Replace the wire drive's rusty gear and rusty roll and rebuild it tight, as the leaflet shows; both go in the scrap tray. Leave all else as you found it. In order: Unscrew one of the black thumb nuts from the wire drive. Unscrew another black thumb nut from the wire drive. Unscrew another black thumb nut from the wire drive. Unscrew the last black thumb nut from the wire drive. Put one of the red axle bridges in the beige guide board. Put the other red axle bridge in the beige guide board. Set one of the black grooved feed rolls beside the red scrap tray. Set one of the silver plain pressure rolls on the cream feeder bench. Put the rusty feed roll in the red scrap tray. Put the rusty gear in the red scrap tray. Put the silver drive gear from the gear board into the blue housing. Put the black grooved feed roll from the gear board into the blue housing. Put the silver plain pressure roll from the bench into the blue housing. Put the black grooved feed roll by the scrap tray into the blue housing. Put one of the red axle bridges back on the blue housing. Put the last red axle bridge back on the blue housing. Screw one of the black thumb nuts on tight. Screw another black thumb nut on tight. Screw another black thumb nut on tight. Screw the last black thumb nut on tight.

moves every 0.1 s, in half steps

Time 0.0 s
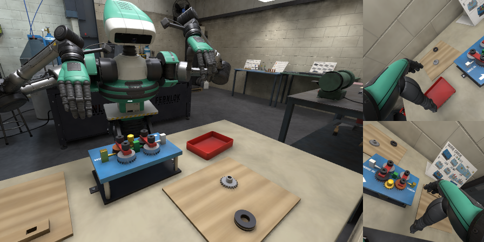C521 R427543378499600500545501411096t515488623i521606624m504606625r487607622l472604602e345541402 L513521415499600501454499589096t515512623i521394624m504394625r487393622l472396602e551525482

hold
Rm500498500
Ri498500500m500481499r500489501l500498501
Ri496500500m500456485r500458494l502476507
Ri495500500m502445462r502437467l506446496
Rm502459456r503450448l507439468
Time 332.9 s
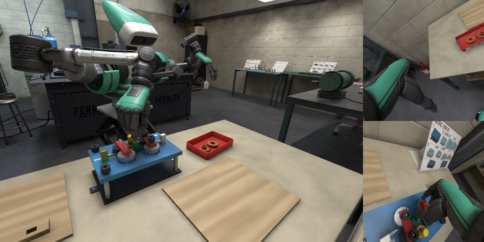C521 R469557362500600502483501401017t514524625i516569625m507543571r490541564l478540557e388509386 L532534506500600500416500554096t515512623i521394624m504394625r487393622l472396602e518523596

R462500462500394500500
R462500462500396498500m500501502r500500502l501500501
R463500460500396498500r500499501
R463500460500398498500
R464500462500400498500l500499501
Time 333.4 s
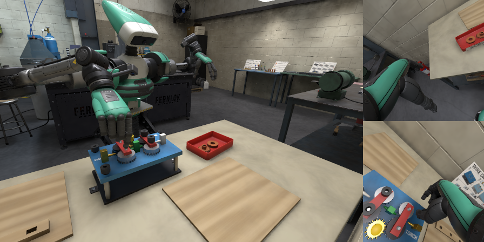C521 R459557352499600501571501430018t515524625i516569625m507544574r490540566l479540559e364529393 L532534506500600500416500554096t515512623i521394624m504394625r487393622l472396602e518523596

R466502462500402498500
R468510463500414498500
R472522469500432498500
R482532482502460498500
R493532493500484500500
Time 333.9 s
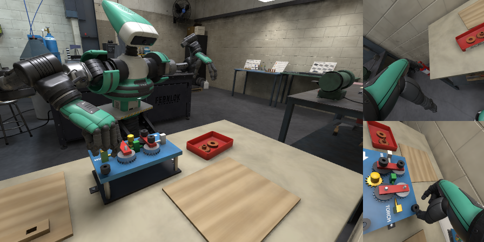C521 R452561344500600500599500488018t515524625i516569625m507544574r490540566l478539560e364530393 L532534506500600500416500554096t515512623i521394624m504394625r487393622l472396602e519523596

R500520500
R500508502500500500500
hold
hold
R498518496
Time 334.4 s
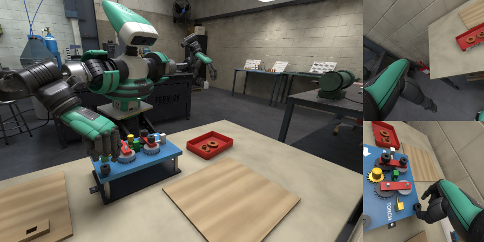C521 R452564344501600501600499492018t515524625i516569625m507544574r490540566l478539560e364530394 L532534506500600500416500554096t515512623i521394624m504394625r487393622l472396602e519523596

R495534494
R496536496
R500526498
R500514500
hold
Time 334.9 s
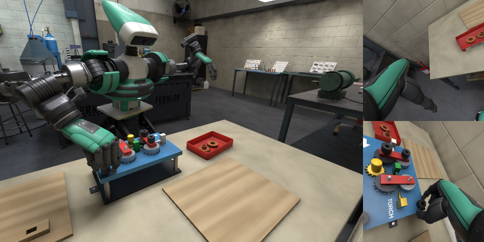C521 R451572343501600501600500491018t515524625i516569625m507544574r490540566l478539560e363531394 L532534506500600500416500554096t515512623i521394624m504394625r487393622l472396602e519523596

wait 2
Rt500506500i499496500
hold
Ri500495500
Rt500505500i500495500
Rt500501500i500498500
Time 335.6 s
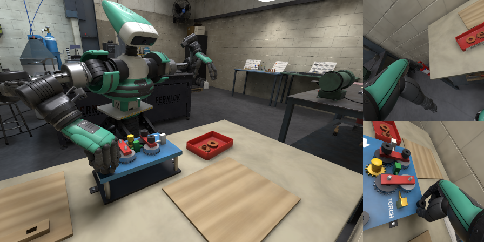C521 R451572343501600500600499491010t515529625i515565626m507544574r490540566l478539560e363531394 L532534506500600500416500554096t515512623i521394624m504394625r487393622l472396602e519523596

Rt501508498i501492498m500500499r500500499l501501499
Rt502514495i503486495m500500497r500500497l501500497
Rt502518494i503483494l501500497
Rm500500497r500500497l501500497
Rt501518494i502483494m500500497r500500497l501501497
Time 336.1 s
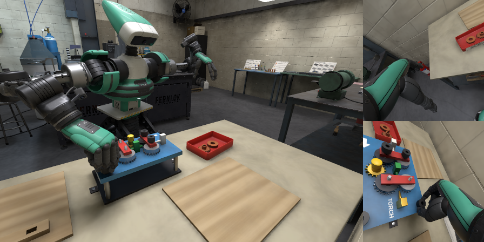C521 R451572343501600500600500491008t515531624i516564625m507544570r490540562l479539556e363531394 L532534506500600500416500554096t515512623i521394624m504394625r487393622l472396602e519523596

Rt502518494m500500497
Rm500500497r500500497l500500498
Rm500500497r500501497l500500498
R500498500
R500494500m500500497r500501498l500501498
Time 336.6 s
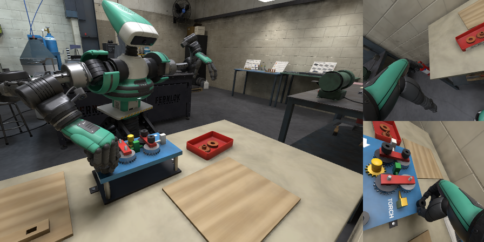C521 R451571343500600501600500491008t515531624i515564625m507544566r490541558l479540553e363531394 L532534506500600500416500554096t515512623i521394624m504394625r487393622l472396602e519523596

R500484500
R500472500
R500464500m500501498r500501499l500501499
R500460502
R500470502
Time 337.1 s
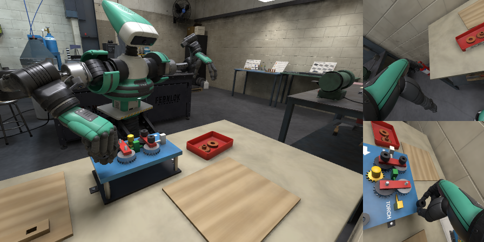C521 R451563343501600500600499491008t515531624i515564625m507545563r490542557l478541551e363530394 L532534506500600500416500554096t515512623i521394624m504394625r487393622l472396602e519523596

R500484500r500501499
hold
hold
hold
R500486500500492500500
R500472502500480500500
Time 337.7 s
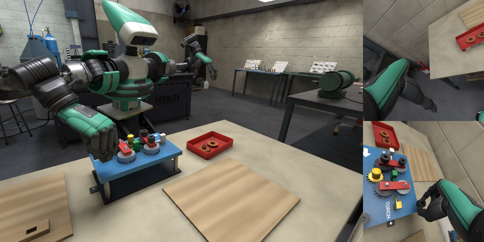C521 R451562343501600501600499494008t515531624i515564625m507545563r490542556l478541551e364529393 L532534506500600500416500554096t515512623i521394624m504394625r487393622l472396602e519523596

R503470506500450502500
R507476509500422502500
R512484515500408500500t502519494i503482494r499501500
R512492521500406500500i503481494e576448475
R513498523500406500500e578450479
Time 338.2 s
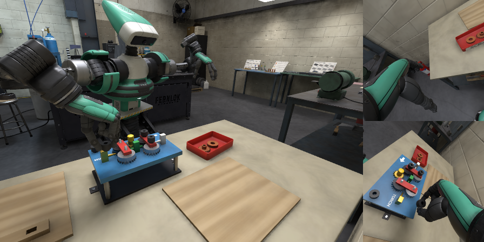C521 R453556346500600500582500557008t515531624i515564625m507545563r490543556l478541551e378518387 L532534506500600500416500554096t515512623i521394624m504394625r487393622l472396602e519523596

R513496523500408500500e583460483
R515500524502406500500e591468486
R515500524502406500500e586476492
R515500524500406502500e580482497
R513502525498408502500e572480500
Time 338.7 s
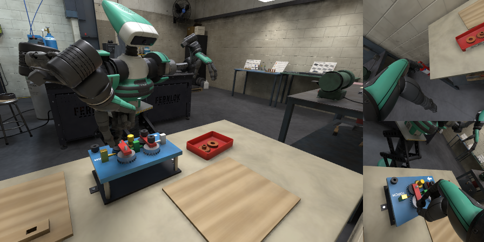C521 R457556352501600501510499599008t515531624i515564625m507545562r490543556l478541551e400510384 L532534506500600500416500554096t515512623i521394624m504394625r487393622l472396602e518523596

R513500523500414502500e564454515
R510500519500420502500e561438523
R510496519500422500500e551440526
R510500521500418500500e537456522
R508500517498434500500e520472514
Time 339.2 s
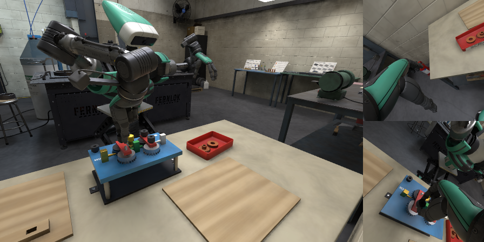C521 R460556358501600501438500578008t515531624i515564625m507545562r490543556l478541551e414498389 L533534506500600500416500554096t515512623i521394624m504394625r487393622l472396602e519523596

R503500510500466500500
R500502502
R500500498500500500500
hold
R502506500
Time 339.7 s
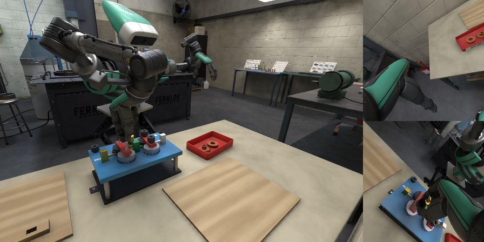C521 R461556359501600501427500568008t515531624i515564625m507545562r490543556l478541551e415496389 L532534506500600500416500554096t515512623i521394624m504394625r487393622l472396602e519523596

R504518502e501514494
R504524502e501522490
R502520500e497522490
R500512500
hold
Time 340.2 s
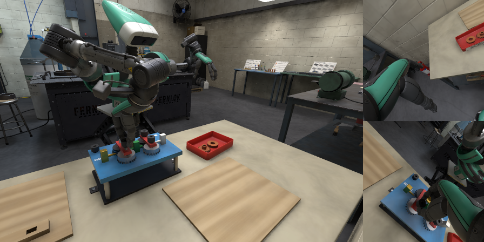C521 R462561359501600501427500568008t515531624i515564625m507545562r490543556l478541551e414500388 L532534506500600500416500554096t515512623i521394624m504394625r487393622l472396602e519523596

hold
R500502500
hold
hold
R500504500
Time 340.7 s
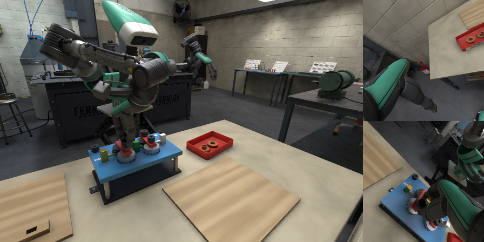C521 R462561359501600501427500569008t515532624i515564625m507545562r490543556l478541551e414500388 L532534506500600500416500554096t515512623i521394624m504394625r487393622l472396602e519523596

R500508500
R500508498e496510496
R500504498500506500500e497512494
R502502498500544500500e483528490
R502500498500584500500e466546482
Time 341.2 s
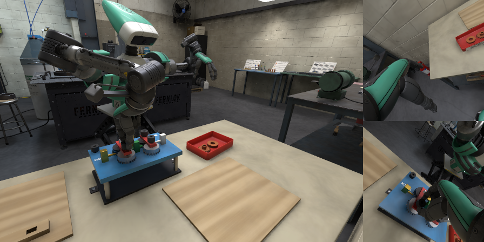C521 R462562359501600500444500583008t515532624i515564625m507545562r490543556l478541551e413504386 L532534506500600500416500554096t515512623i521394624m504394625r487393622l472396602e518523596

R500500496500604500500
R500500496500608500500e430536488
R500500496500608498500
R498500496500608498500t501518494i503480493
R498500498500608498500
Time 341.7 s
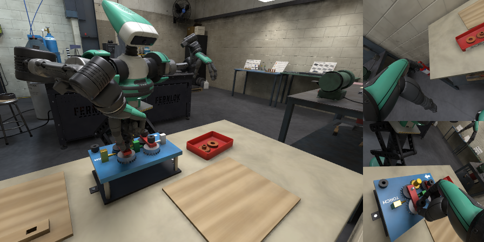C521 R461562358500600500538500593008t515532624i515564625m507545562r490543556l478541551e394513384 L532534506500600500416500554096t515512623i521394624m504394625r487393622l472396602e518523596

R498500498500608498500
R498500498500608498500
R498500500500608498500
R498500502498608500500
R498500502500608500500
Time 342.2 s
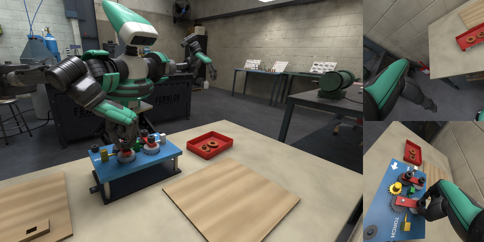C521 R460563358499600500598501519008t514532624i515564625m507545562r490543556l478541551e369525391 L532534506500600500416500554096t515512623i521394624m504394625r487393622l472396602e518523596

R498500502500608498500e449544534
R498500502500608500500
R498500504500608500500
R498500504500608500500
R498500504500608500500
